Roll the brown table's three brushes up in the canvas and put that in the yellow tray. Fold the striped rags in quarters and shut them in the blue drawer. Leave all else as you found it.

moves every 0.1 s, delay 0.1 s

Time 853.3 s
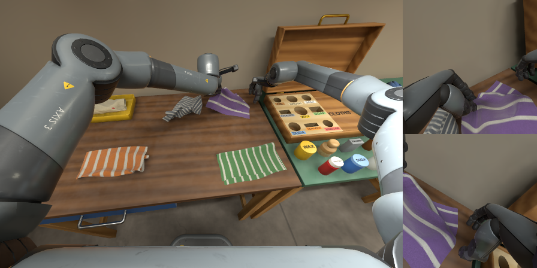C552 R570625409491600500501500600051t516513624i527580624m506580625r484580621e594554303 L521611405531595507510505401000t516465624i524449625m506449625r487452621e450536315 E500552

R500500500500500501500 L501496500
hold
hold
hold
hold
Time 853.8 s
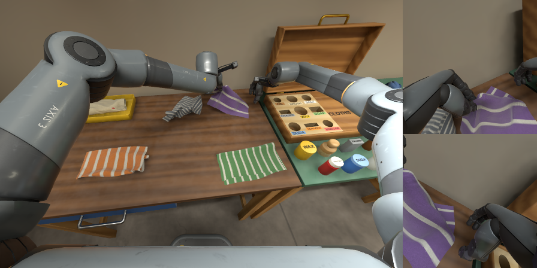C552 R570625409490599500502500600051t516513624i527580624m506580625r484580621e595554303 L522610405533594508511505401000t516465624i524449625m506449625r487452621e449536315 E500552

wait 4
R496501501
R492502503500499500500
R488504504500498500500
R486506503500498500500e493516502
R484508502500498500500e492518502
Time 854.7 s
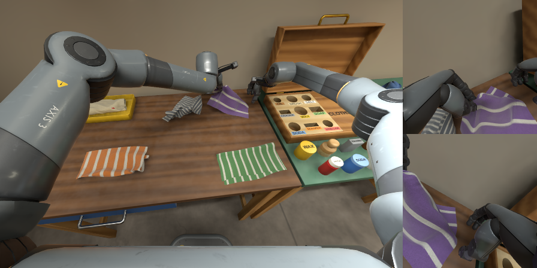C552 R565626411489599500499500600051t516513624i527580624m506580625r484580621e592557304 L522610405533594508511505401000t516465624i524449625m506449625r487452621e449536315 E500552

R486509501
R485509500
R485510499
R488510499
R491511499
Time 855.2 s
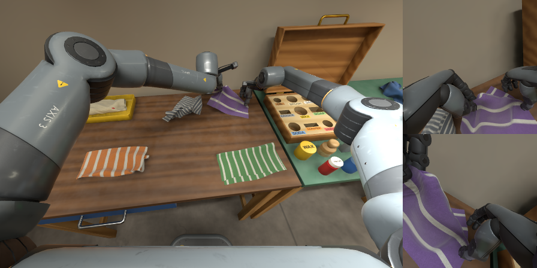C552 R558631411490599500498500600051t516513624i527580624m506580625r484580621e587561306 L522610405533594508511505401000t516465624i524449625m506449625r487452621e449536315 E500552

R494511499
R496509499
R497507499
R499504500
R500502500
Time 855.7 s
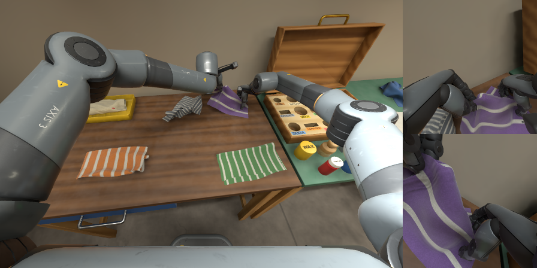C552 R555637410490599499498500600051t516513624i527580624m506580625r484580621e585564306 L522610405533594508511505401000t516465624i524449625m506449625r487452621e449536315 E500552

hold
hold
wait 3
R500499500t500505500i500495500m500495500r500495500
hold
Ri500495500m500495500r500495500
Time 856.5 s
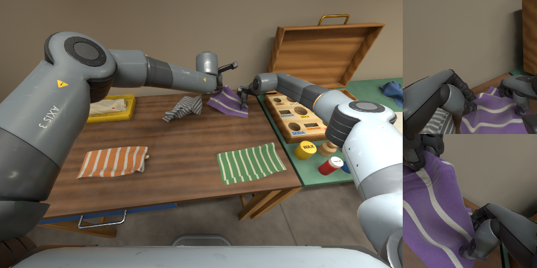C552 R555637411490599500498500600044t516516624i526576625m506577625r485577621e585564306 L522610405533594508511505401000t516465624i524449625m506449625r487452621e449536315 E500552

Rt500504500i500496500m500495500r500495500
Rt500504500i500496500m500495500r500495500
Rt500504500i500496500m500495500r500495500
Rt500505500i500496500m500495500r500495500
Rt500505500i500496500m500495500r500495500
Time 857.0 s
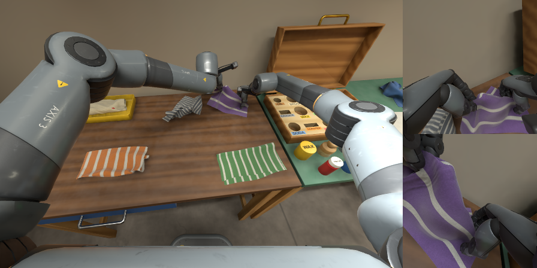C552 R555637411490599500498500600031t517522624i526570624m506569625r485569621e585564306 L522610405533594508511505401000t516465624i524449625m506449625r487452621e449536315 E500552

Rt500505500i500496500m500495500r500495500
Rt500505500i500496500m500495500r500495500
Rt500505500i500496500m500495500r500495500
Rt500505500i500496500m500495500r500495500
Rt500506500i500496500m500495500r500495500
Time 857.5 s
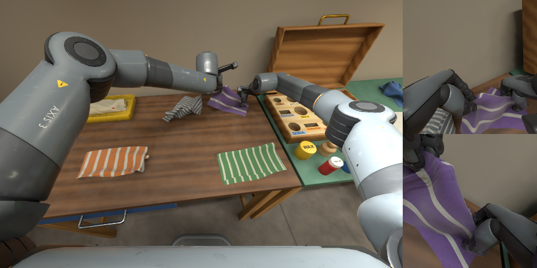C552 R555637411490599500498500600017t517530624i525564625m506561625r486562621e585564306 L522610405533594508511505401000t516465624i524449625m506449625r487452621e449536315 E500552

Rt500506500i500495500m500495500r500495500
Rt500506500i500495500m500495500r500495500
Rt500506500i500495500m500494500r500495500
Rt500506500i500495500m500494500r500495500
Rt500506500i500495500m500494500r500495500
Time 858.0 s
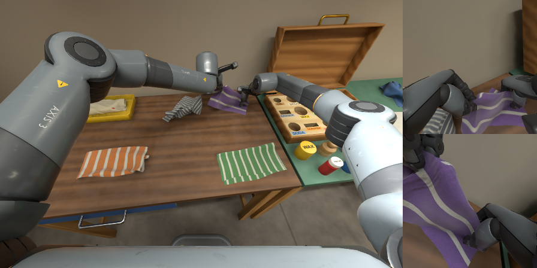C552 R555637411490599500498500600002t516538624i524557625m506553625r487554621e585564306 L522610405533594508511505401000t516465624i524449625m506449625r487452621e449536315 E500552

Rt500507499i499494499m500494499r500495500
Ri499493499r500495500
Rt501504499i499493499m500497499
Rt501506498i500494499
Rt502518495i499492497m500494497
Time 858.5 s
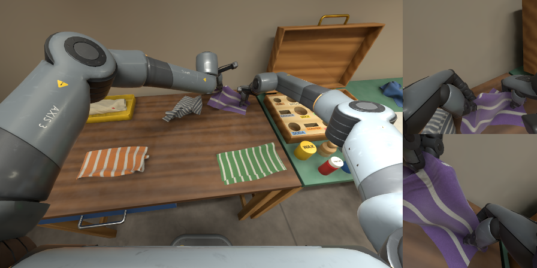C552 R555636411490599500498500600000t516536625i524553626m506552626r487548621e585564306 L522610405533594508511505401000t516465624i524449625m506449625r487452621e449536315 E500552

Rt504529489i499487494m500491495
Rt505536484i499483492m500488494
hold
hold
hold
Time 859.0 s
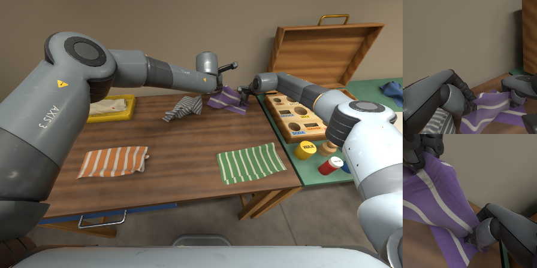C552 R555636411490599500498500600000t514539625i524553625m506552626r487548621e585564306 L522610405533594508511505401000t516465624i524449625m506449625r487452621e449536315 E500552

hold
hold
hold
hold
R502496500 L498499500
R504492500 L497499500500500501500
